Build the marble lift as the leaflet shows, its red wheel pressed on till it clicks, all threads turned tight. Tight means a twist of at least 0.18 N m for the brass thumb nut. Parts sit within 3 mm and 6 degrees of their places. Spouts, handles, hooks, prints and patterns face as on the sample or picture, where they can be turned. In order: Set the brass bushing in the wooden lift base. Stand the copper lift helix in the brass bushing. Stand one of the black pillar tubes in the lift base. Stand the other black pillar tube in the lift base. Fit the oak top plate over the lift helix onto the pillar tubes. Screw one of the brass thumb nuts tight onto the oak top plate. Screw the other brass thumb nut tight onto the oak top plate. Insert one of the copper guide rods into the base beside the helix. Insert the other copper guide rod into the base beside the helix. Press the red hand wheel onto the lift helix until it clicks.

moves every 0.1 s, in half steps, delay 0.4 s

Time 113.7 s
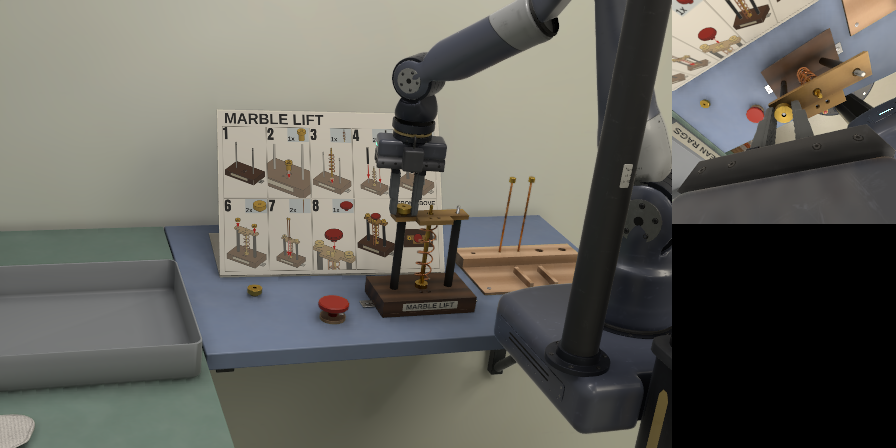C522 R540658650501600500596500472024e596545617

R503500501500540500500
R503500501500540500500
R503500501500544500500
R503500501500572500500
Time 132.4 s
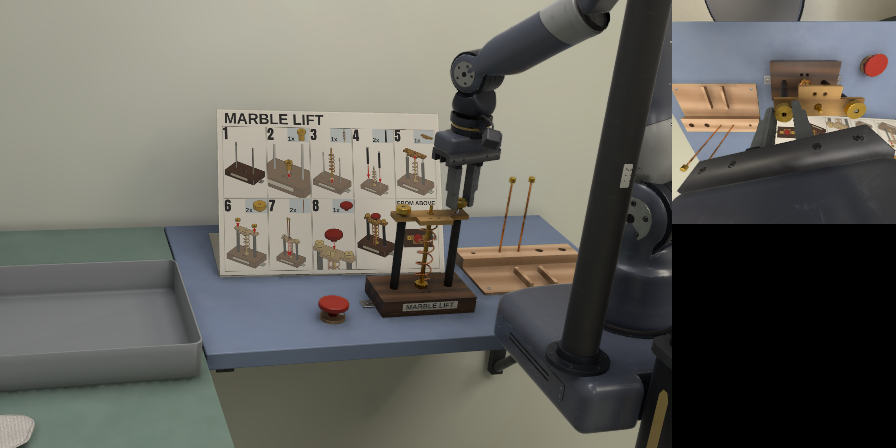C522 R565656657501600500416501445024e611541614

hold
hold
R503500501500500500500
hold
hold
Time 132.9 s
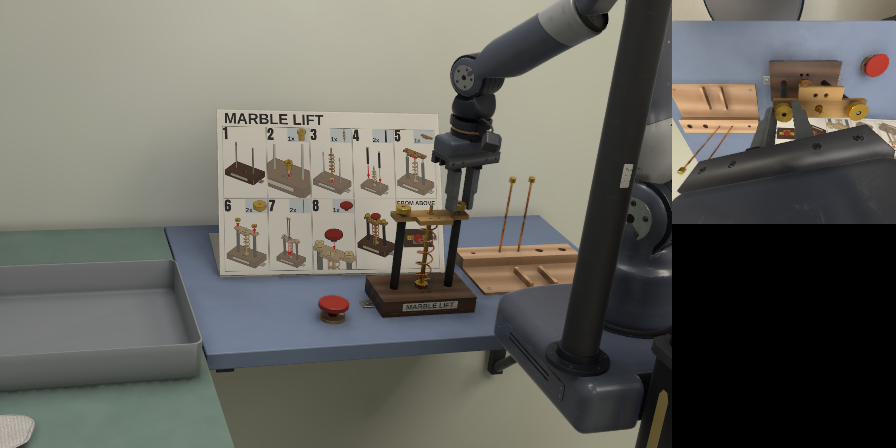C522 R565657657501600500416501445024e610541614

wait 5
R503500501502550499504
R502502499502600499500
R502502499500618500500
R502500499500614500500
R503500501500588500500
R503500501500556500500
R503500501500544500500
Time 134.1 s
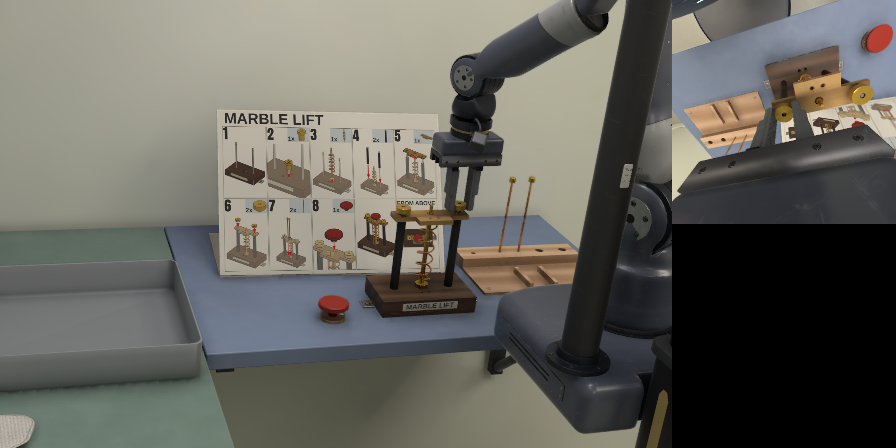C522 R565657657501600500401501489025e610541614

R503500501500540500500
R503500501500540500500
R503500501500544500500
R503500501500572500500
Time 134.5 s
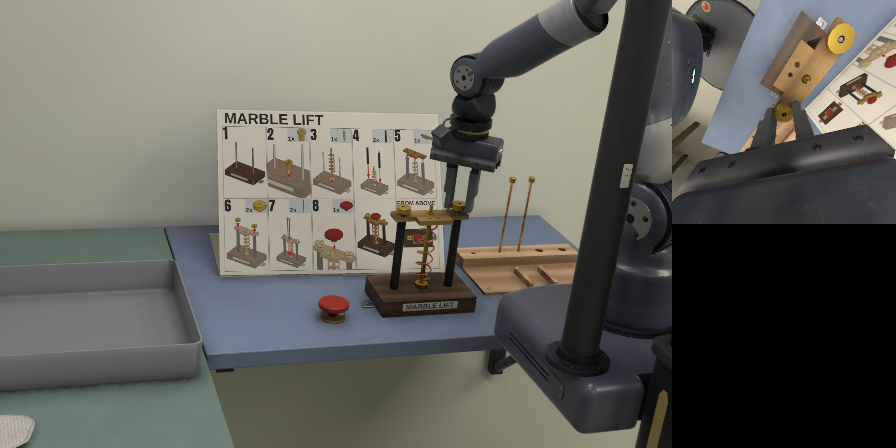C522 R564657657501600500411500545025e610541614

R503500501500604500500
R503500501500618500500
R503500501500620500500
R503500501500620500500
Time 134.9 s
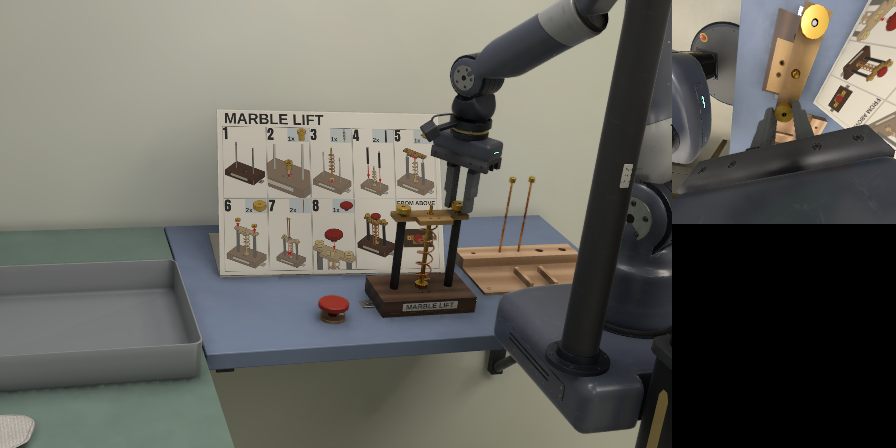C522 R564657657501600500431500573025e610541614

R503500501500620500500
R503500501500622500500
R503500501500618500500
R503500501500622500500
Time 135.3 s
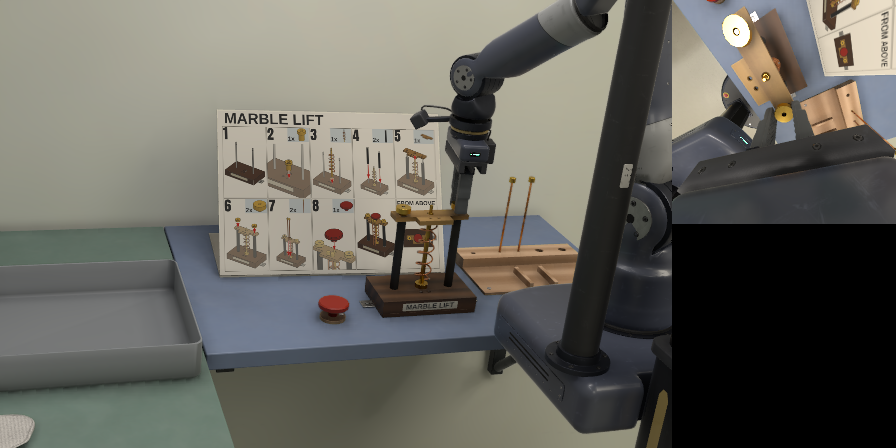C522 R564657657501600500511499599025e610541614

R503500501500622500500
R503500501500620500500
R503500501500616500500
R503500501500588500500
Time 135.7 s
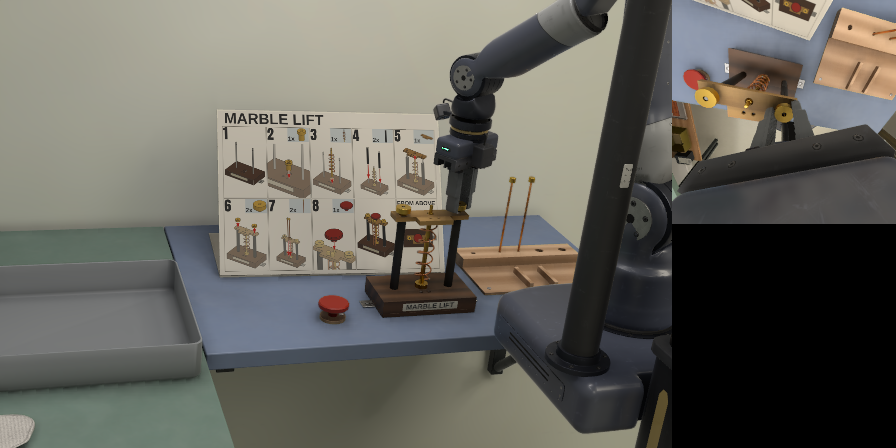C522 R564657657501600500590499544025e610541614

R503500501500558500500
R502500499500542500500
R502500499500540500500
R503500501500540500500
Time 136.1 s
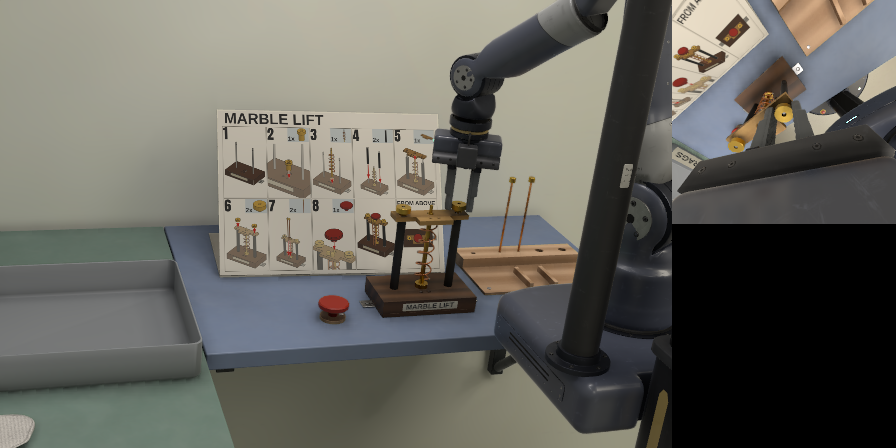C522 R565657657501600500596499471025e610541614

R503500501500546500500
R503500501500572500500
R503500501500602500500
R502500499502618499500
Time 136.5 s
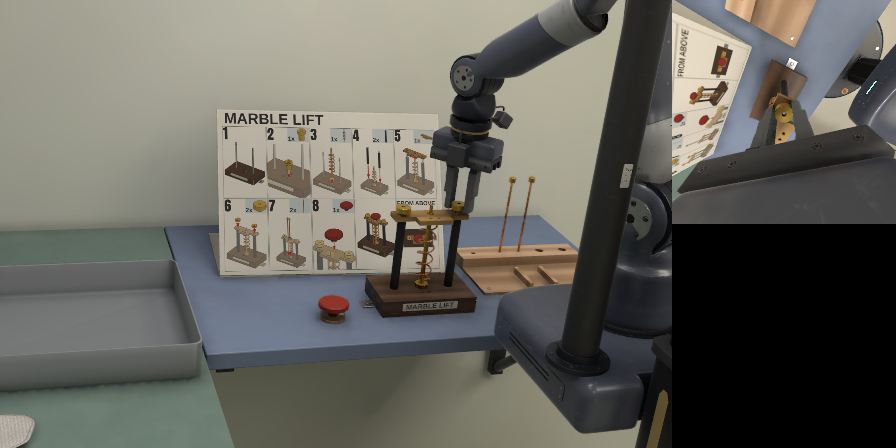C522 R565657657501600500581500442025e610541614

R502500499502620499500
R502500499501620502500
R502500499501612502510
R503500501500572500500
